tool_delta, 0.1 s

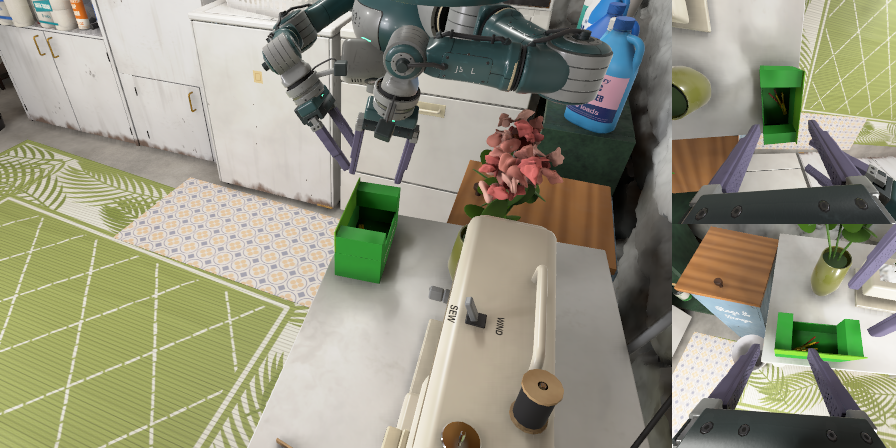R 26 478 823, 55 82 -15, -27 0 -96, 70. L 69 443 702, -13 97 20, -98 -16 15, 70. Camera 651, 0 63 78, 100 0 0

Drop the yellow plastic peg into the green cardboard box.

done
